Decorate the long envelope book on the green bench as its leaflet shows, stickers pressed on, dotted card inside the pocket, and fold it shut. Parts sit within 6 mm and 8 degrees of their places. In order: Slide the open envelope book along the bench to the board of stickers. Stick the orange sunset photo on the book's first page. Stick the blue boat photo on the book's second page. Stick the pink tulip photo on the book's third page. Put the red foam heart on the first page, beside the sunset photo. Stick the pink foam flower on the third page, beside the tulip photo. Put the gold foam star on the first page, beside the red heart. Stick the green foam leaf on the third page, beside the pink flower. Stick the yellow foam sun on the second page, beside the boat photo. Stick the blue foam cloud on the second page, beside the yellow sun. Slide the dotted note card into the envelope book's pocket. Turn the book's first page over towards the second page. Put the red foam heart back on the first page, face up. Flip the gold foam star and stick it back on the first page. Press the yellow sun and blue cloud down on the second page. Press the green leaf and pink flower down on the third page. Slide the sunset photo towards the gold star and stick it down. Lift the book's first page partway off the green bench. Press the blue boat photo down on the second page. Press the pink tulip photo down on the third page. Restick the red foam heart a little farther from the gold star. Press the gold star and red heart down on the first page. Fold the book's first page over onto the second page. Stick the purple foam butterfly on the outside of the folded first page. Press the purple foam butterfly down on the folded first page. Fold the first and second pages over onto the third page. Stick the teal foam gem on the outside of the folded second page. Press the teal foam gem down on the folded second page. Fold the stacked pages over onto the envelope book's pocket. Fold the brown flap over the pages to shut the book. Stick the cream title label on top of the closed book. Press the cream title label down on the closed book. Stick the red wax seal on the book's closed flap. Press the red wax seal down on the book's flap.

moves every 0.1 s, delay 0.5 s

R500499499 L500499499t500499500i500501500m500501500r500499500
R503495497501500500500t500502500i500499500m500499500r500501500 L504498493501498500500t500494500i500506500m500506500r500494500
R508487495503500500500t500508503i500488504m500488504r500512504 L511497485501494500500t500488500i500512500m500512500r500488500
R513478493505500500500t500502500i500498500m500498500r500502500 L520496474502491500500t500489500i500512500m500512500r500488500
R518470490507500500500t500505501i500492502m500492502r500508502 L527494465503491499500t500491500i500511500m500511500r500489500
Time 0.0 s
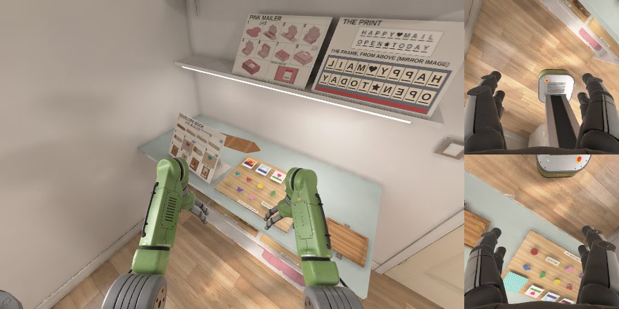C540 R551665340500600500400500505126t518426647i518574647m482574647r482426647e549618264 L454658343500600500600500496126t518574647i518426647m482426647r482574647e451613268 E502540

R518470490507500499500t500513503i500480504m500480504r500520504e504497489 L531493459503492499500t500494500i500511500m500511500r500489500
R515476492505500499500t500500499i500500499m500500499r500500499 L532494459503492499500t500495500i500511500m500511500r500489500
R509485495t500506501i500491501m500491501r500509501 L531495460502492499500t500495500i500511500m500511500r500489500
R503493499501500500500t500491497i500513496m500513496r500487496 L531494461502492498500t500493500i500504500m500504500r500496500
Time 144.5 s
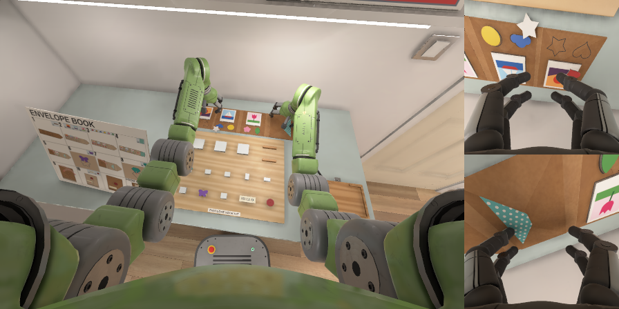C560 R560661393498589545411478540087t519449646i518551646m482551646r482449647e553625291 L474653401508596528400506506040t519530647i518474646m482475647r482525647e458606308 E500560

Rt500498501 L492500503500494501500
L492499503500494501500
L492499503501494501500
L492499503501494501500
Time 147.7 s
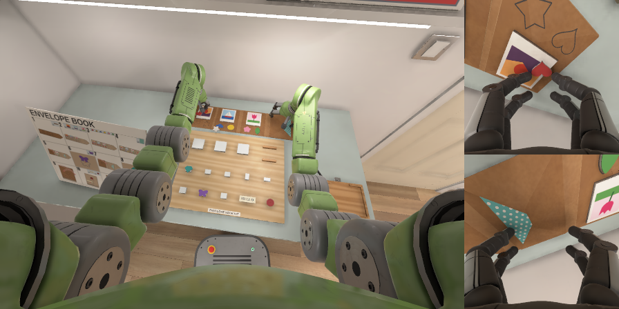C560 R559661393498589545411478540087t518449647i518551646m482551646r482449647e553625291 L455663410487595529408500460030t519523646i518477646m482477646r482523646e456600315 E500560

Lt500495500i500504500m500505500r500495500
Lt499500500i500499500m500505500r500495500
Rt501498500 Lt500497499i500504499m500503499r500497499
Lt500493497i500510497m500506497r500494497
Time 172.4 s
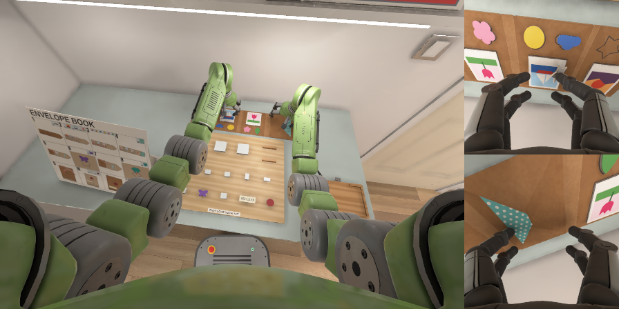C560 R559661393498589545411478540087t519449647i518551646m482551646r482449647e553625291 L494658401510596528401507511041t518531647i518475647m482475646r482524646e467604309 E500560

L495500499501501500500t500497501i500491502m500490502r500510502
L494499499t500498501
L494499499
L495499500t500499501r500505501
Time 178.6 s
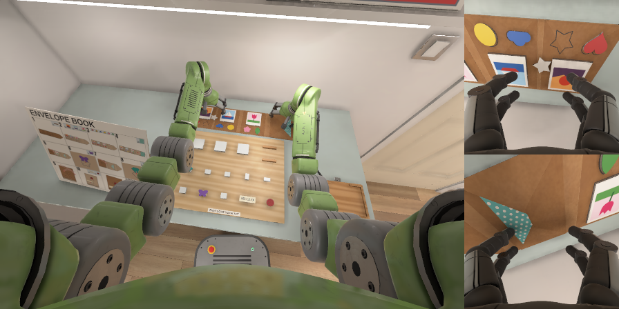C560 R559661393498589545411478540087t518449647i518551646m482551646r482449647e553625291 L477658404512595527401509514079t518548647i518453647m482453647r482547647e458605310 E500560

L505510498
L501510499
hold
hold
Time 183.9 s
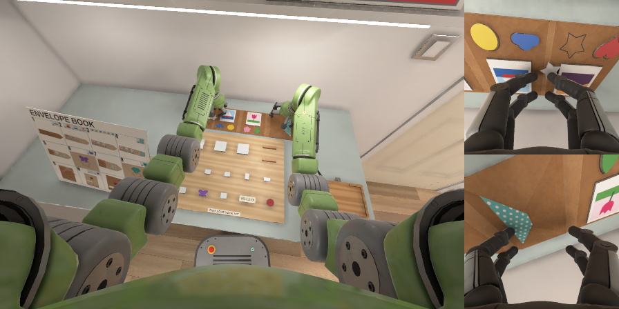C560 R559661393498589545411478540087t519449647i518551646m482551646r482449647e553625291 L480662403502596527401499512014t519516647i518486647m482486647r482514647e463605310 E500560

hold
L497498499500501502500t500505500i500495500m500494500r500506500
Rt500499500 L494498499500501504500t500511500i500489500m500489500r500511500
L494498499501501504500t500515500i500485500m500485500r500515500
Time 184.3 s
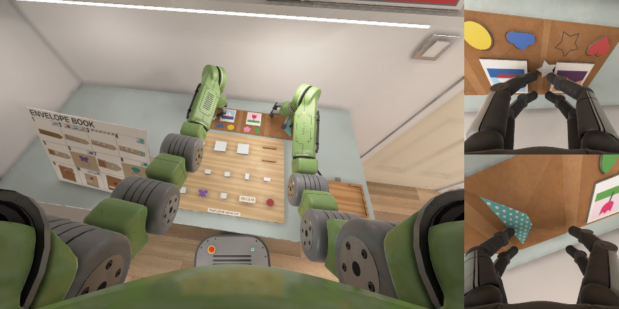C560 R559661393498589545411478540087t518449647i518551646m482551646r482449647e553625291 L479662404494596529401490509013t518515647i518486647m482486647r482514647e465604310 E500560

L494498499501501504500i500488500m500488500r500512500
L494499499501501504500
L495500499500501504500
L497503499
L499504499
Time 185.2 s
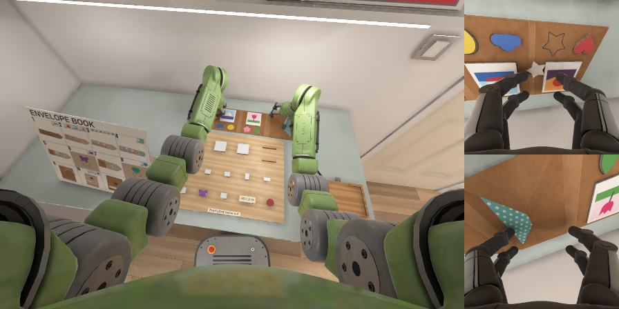C560 R559661393498589545411478540087t518449646i518551646m482551646r482449647e553625291 L475661404486594530402482511044t518531647i518470647m482470647r482530647e465605310 E500560

hold
hold
Rt501498500
Li500501500
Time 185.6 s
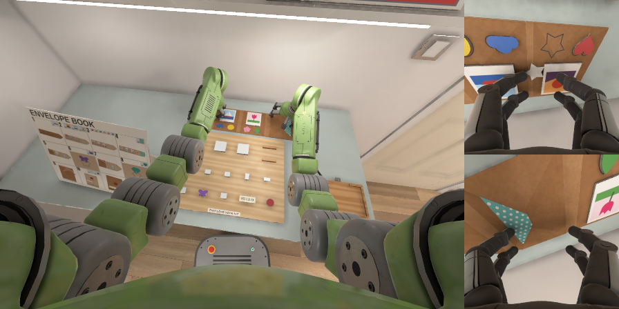C560 R559661393498589545411478540087t518449647i518551646m482551646r482449647e553625291 L474663404485594530402481511046t518531647i518469647m482469647r482530647e465605310 E500560

hold
hold
L499499499
Rt500498499 L498497499
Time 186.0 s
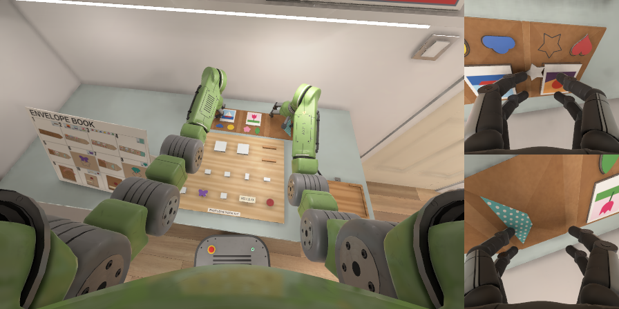C560 R559661393498589545411478540086t519449647i518551646m482551646r482449647e553625291 L473663404485594530402481511045t518531647i518469647m482469647r482530647e465605310 E500560

L498495499
L498494499
L498494499
L498493500
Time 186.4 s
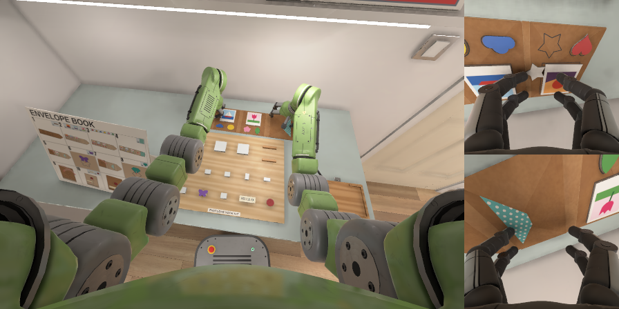C560 R559661393498589545411478540087t519449647i518551646m482551646r482449647e553625291 L473663404485594530402481511045t518531647i518470647m482469647r482530647e465605310 E500560

L497493500
Rt500499501 L495492500
L494492499
L493493500
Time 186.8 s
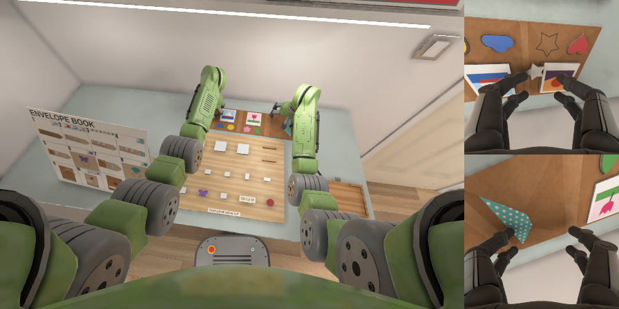C560 R559661393498589545411478540087t518449646i518551646m482551646r482449647e553625291 L472661404485594530402481512045t518531647i518470647m482469647r482530647e464605310 E500560

L492494501i500499500
L491494501
L490495501
L490497501
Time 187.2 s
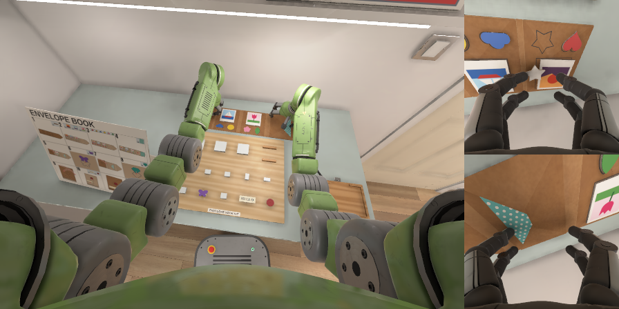C560 R559661393498589545411478540087t518449646i518551646m482551646r482449647e553625291 L471658404485594530402481511045t518531647i518470647m482469647r482530647e464604310 E500560

L490499501
L490501500
Rt501498500 L490502500
L490502501
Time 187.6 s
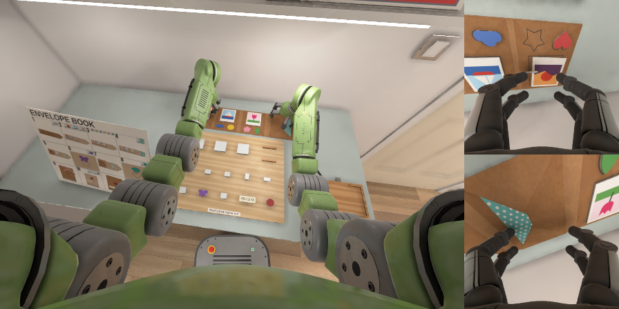C560 R559661393498589545411478540087t518449647i518551646m482551646r482449647e553625291 L467656405485594530402481512045t518531647i518469647m482469647r482530647e462604311 E500560

L491504501
L492505501
Rt501499500 L493506500
L494505500
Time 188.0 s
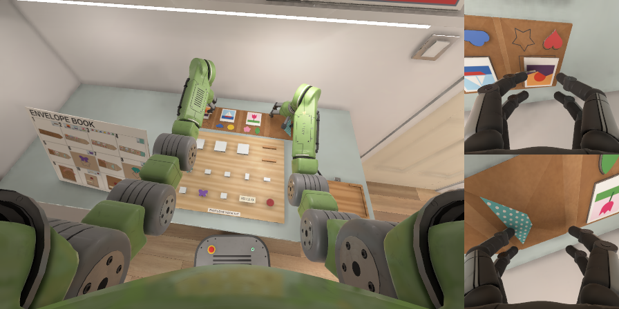C560 R559661393498589545411478540087t518449647i518551646m482551646r482449647e553625291 L463656406485594530402481512045t518531647i518469647m482469647r482530647e460604311 E500560

L496504499
hold
hold
L500499499
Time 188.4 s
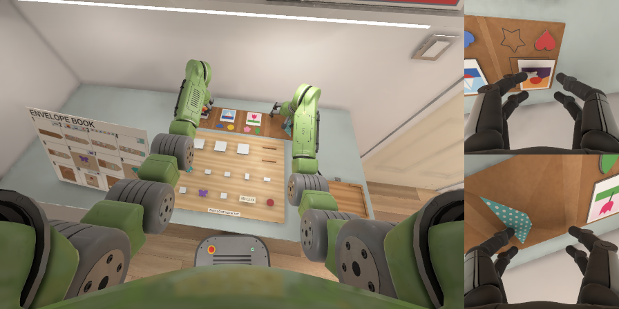C560 R559661393498589545411478540087t519449647i518551646m482551646r482449647e553625291 L459658406485594530402481512045t518531647i518469647m482469647r482530647e459604311 E500560

hold
hold
Rt500499500 L499498500
L499496500
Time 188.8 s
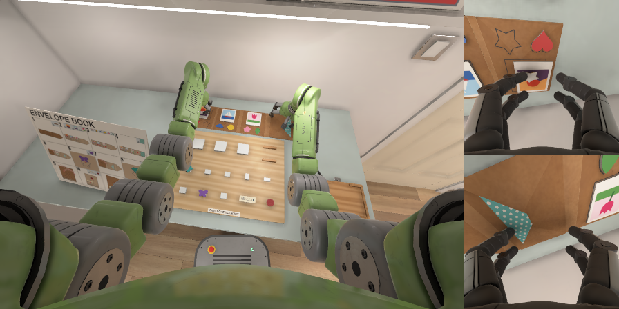C560 R560661393498589545411478540087t519449646i518551646m482551646r482449647e553625291 L458659407485594530402481511045t518531647i518469647m482469647r482530647e458604311 E500560

L499495501
Rt500499501 L499495501
L499496501
L499495502
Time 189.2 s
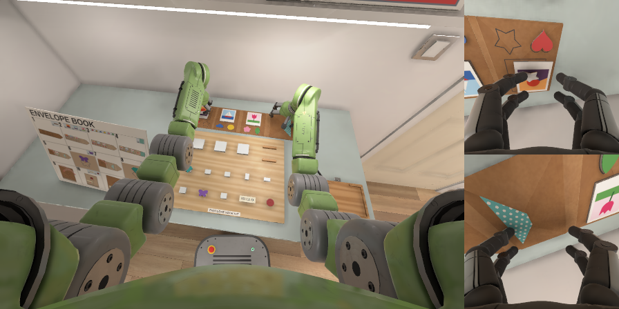C560 R559661393498589545411478540087t519449646i518551646m482551646r482449647e553625291 L458659407485594530402481511045t518531647i518469647m482469647r482530647e458604311 E500560

L499495503
L499496503
L498497502
Rt501499500 L498496503
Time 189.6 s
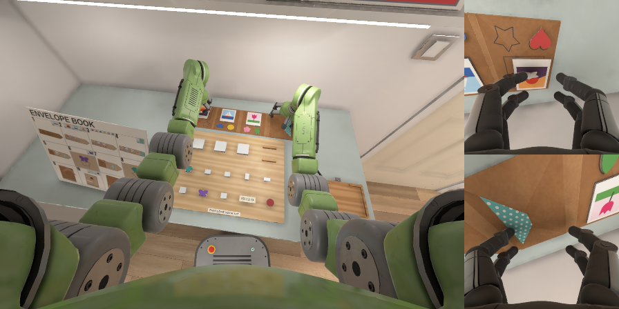C560 R559661393498589545411478540087t518449647i518551646m482551646r482449647e553625291 L458658407485594530402481511045t518531647i518469647m482469647r482530647e458603312 E500560

L499496503
L499497502
L499498501
hold
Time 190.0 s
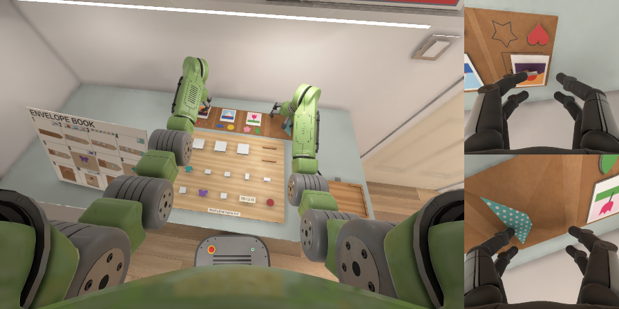C560 R559661393498589545411478540087t518449647i518551646m482551646r482449647e553625291 L457656409485594530402481511045t518531647i518469647m482469647r482530647e457601313 E500560

L500499499
Rt500499499
L500499498
L500499496
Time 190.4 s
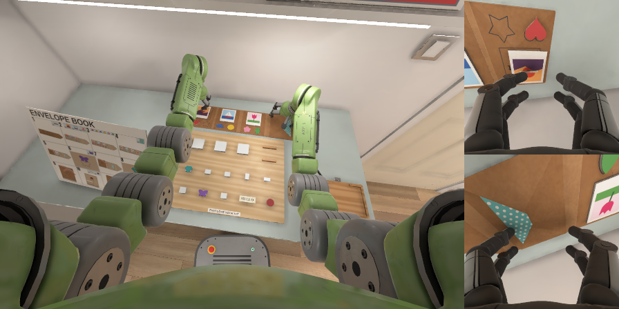C560 R559661393498589545411478540087t519449647i518551646m482551646r482449647e553625291 L456655410485594530402481511045t518531647i518469647m482469647r482530647e457599315 E500560

L499498494
L499498493499500501500
Rt501499501 L498499492497500501500
L499500490496500501500
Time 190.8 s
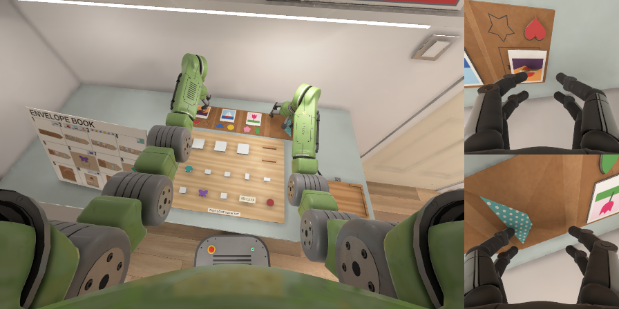C560 R559661393498589545411478540087t518449646i518551646m482551646r482449647e553625290 L456655410485594530402481511045t518531647i518469647m482469647r482530647e457599314 E500560

L498499490496500501500
L498499490496500501500
L498500490495500500500
L498501490495500500500
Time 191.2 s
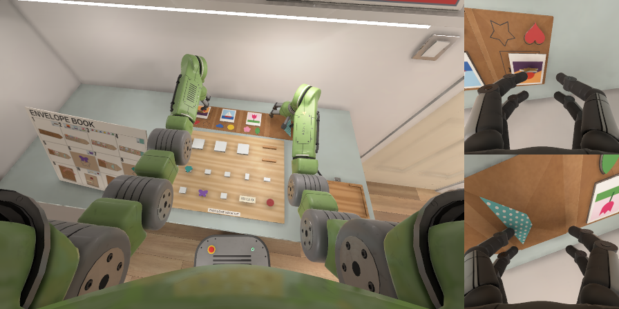C560 R559661393498589545411478540087t518449646i518551646m482551646r482449647e553625290 L456654408485595528403481512045t518531647i518469647m482469647r482530647e457601313 E500560

L498499491496500501500
L499500490495500501500
L499500491495500501500
L499500494
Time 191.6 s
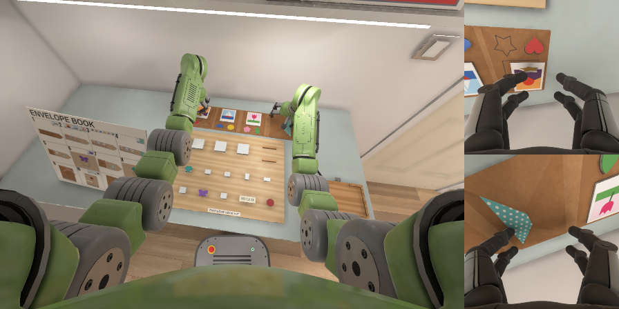C560 R559661393498589545411478540087t519449647i518551646m482551646r482449647e553625291 L455654404484596523403480513045t518531647i518469647m482469647r482530647e457601313 E500560

hold
hold
Rt500499501
L500499499
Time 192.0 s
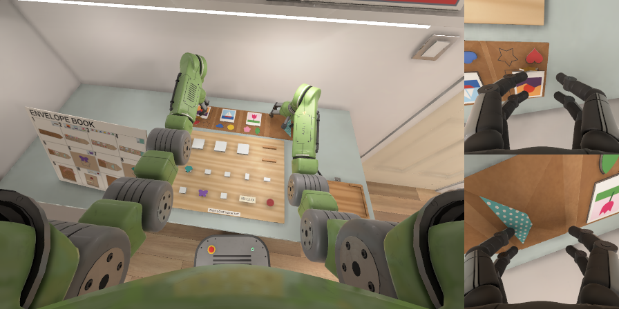C560 R560661393498589545411478540087t519449647i518551646m482551646r482449647e553625291 L455655400483597516403480515045t518531647i518469647m482469647r482530647e457600313 E500560

hold
L500499501
L501500504
Rt500499500 L501500505
L501500504
Rt500498499 L501499504
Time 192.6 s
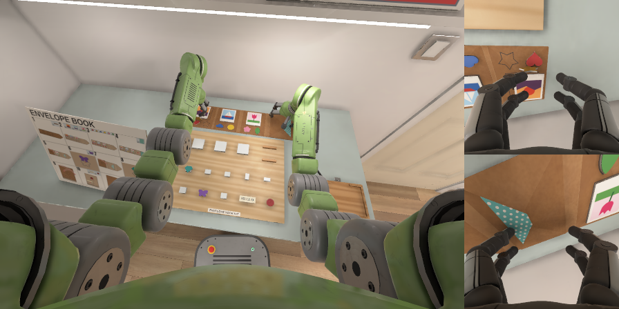C560 R560661393498589545411478540087t518449647i518551646m482551646r482449647e553625291 L455655399483597515403480515045t518531647i518469647m482469647r482530647e457600313 E500560

L501499504
L501499504
Rt501499500 L501499504
L501499504
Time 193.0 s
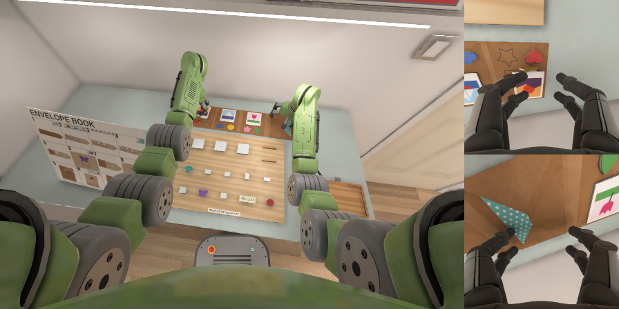C560 R559661393498589545411478540087t518449647i518551646m482551646r482449647e553625291 L455655401482597515403480515045t518531647i518469647m482469647r482530647e457598315 E500560

L501500504
L501499504
L501500504
L501500504501500500500
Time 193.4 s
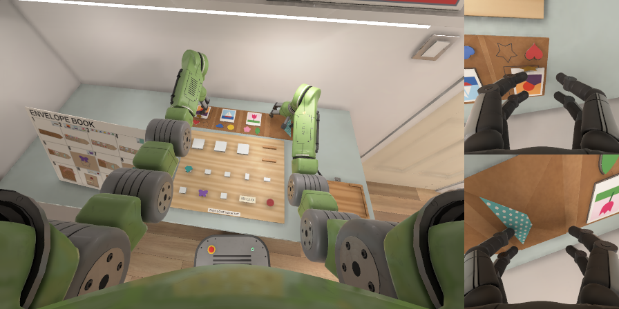C560 R559661393498589545411478540087t518449646i518551646m482551646r482449647e553625290 L455655403482597515403480515045t518531647i518469647m482469647r482530647e458595317 E500560

Rt501499501 L501500504502500500500
L501500503503500499500
L501501503503500499500
L500502503503500499500
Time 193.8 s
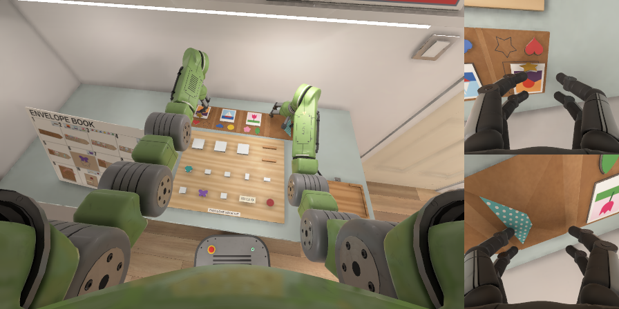C560 R559661393498589545411478540087t518449646i518551646m482551646r482449647e553625290 L456655406482597515403480515045t518531647i518469647m482469647r482530647e458592319 E500560

L500501503504500500500
Rt500499500 L500502502504500500500
L501502503504500499500
L501503502504500499500
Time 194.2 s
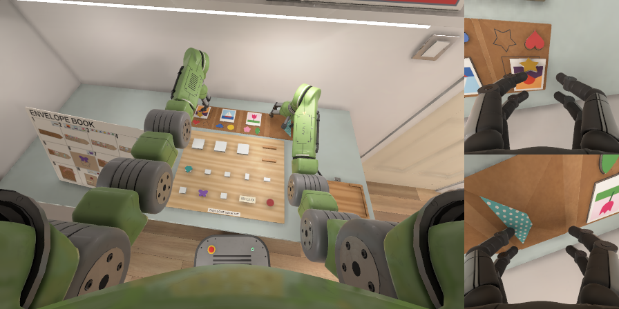C560 R559661393498589545411478540087t519449647i518551646m482551646r482449647e553625290 L456656408483597518403480514045t518531647i518469647m482469647r482530647e458590320 E500560

L500504501504500499500
L500504502504500500500
L500503502503500500500
L501504501503500499500
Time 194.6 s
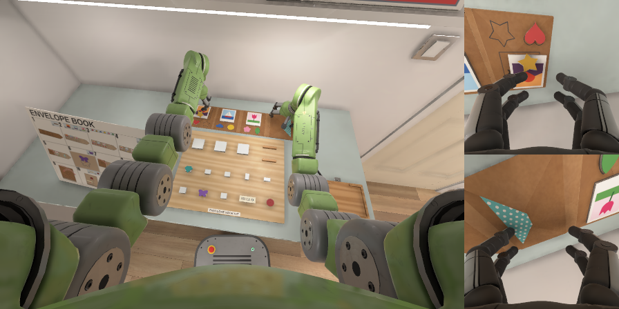C560 R560661393498589545411478540087t519449647i518551646m482551646r482449647e553625291 L456657410484596522403480513045t518531647i518469647m482469647r482530647e458593319 E500560

L501504500503500499500
hold
L500499500
hold
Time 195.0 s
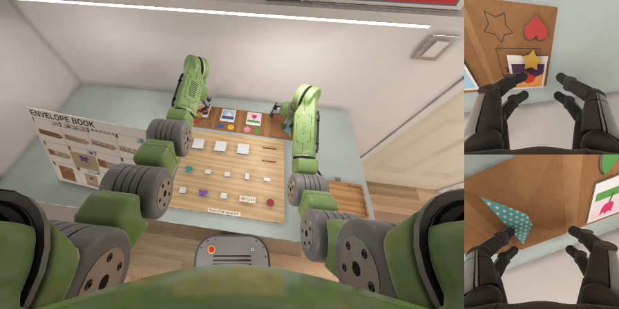C560 R560661393498589545411478540087t518449647i518551646m482551646r482449647e553625291 L457658412484595527403480512045t518531647i518469647m482469647r482530647e458596317 E500560

hold
L500500496500496498500t500497500i500503500m500503500r500497500
L500500494500492496500t500495500i500505500m500505500r500495500
Rt501498500 L500500492500488494500t500494500i500505500m500505500r500495500
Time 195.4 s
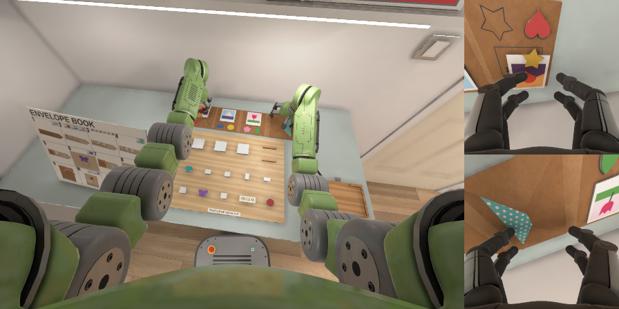C560 R559661393498589545411478540087t518449647i518551646m482551646r482449647e553625291 L457660412485594530402481511045t518531647i518469647m482469647r482530647e458598316 E500560

L500501490499485493500t500498499i500502499m500502499r500497499
L500501490499483492500t500494498i500508498m500508498r500492498
L500501490499483492500t500499500i500502500m500501500r500499500
L500501492500486493500m500500501
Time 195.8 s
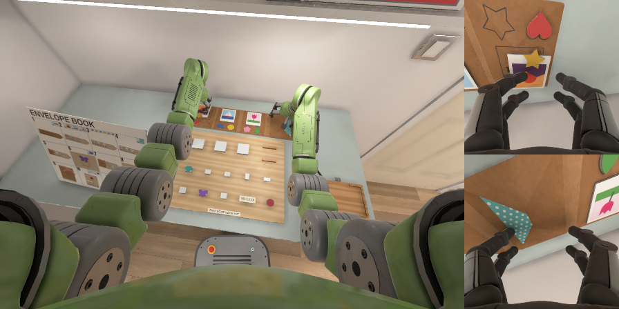C560 R559661393498589545411478540087t518449647i518551646m482551646r482449647e553625291 L457660411486595530401484506041t518528647i518471647m482472647r482528647e457599316 E500560

L500501495500490495500
Rt500499500 L500506495500494497500
L501508497
L501506497
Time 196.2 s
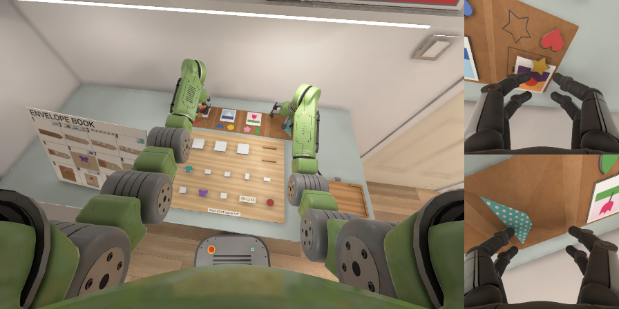C560 R559661393498589545411478540087t519449647i518551646m482551646r482449647e553625291 L457661408490596526401493485030t518523646i518477645m482477646r482523646e456601315 E500560

hold
L500499499
hold
Lt500497500i500502500m500503500r500497500
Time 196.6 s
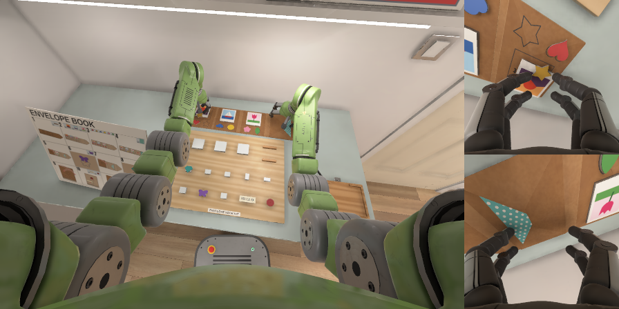C560 R559661393498589545411478540087t518449647i518551646m482551646r482449647e553625291 L457663406492597525404500472032t518524647i518476646m482475647r482524647e455604313 E500560

L500500498t500495500i500504500m500505500r500495500
L499500497499499499500t500495500i500504500m500505500
Lt500495500i500504500m500505500r500495500
Rt501499500 Lt500495500i500504500m500505500r500495500
Lt500495500i500504500m500505500r500495500
Lt500495500i500504500m500506500r500495500
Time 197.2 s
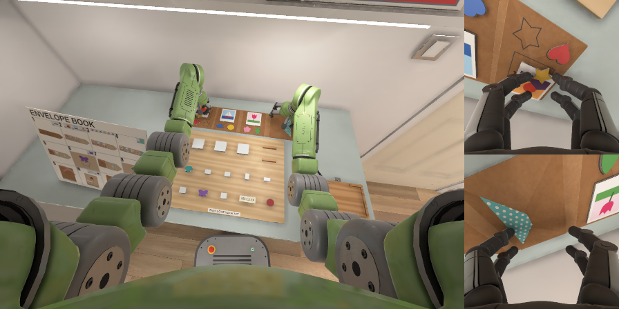C560 R559661393498589545411478540087t518449647i518551646m482551646r482449647e553625291 L458663406492597525404500473031t518524647i518476646m482476647r482524647e455604313 E500560

Lt500495500i500504500m500506500r500495500
Lt500495500i500504500m500506500r500495500
L500500499t500495500i500504500m500506500r500495500
Lt500495500i500504500m500506500r500495500
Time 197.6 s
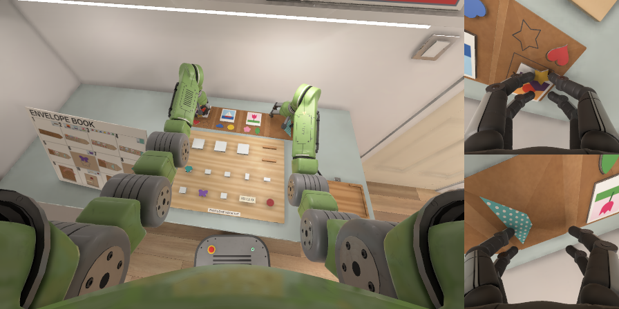C560 R559661393498589545411478540087t518449646i518551646m482551646r482449647e553625291 L457664405493597524404500472020t518517647i518481646m482482647r482518647e455604313 E500560

Lt500495500i500501500m500506500r500495500
Lr500495500
Lt500497498i500505498m500504498r500496498
Lt500494497i500511496m500509495r500492496
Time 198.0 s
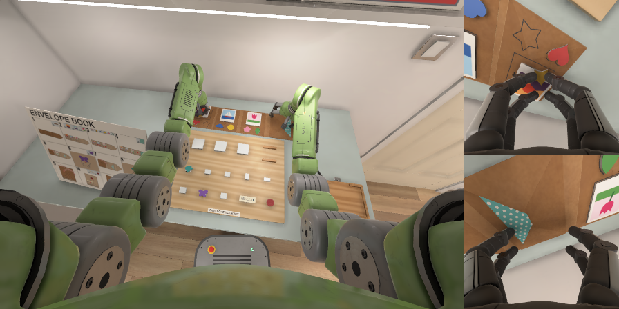C560 R559661393498589545411478540087t519449646i518551646m482551646r482449647e553625291 L457664405493597524404500472009t518511647i518486646m482488647r482512647e455604313 E500560

L501500499t500494496i500513495m500510494r500491495
Lm500509495
L500499499
Rt500499501
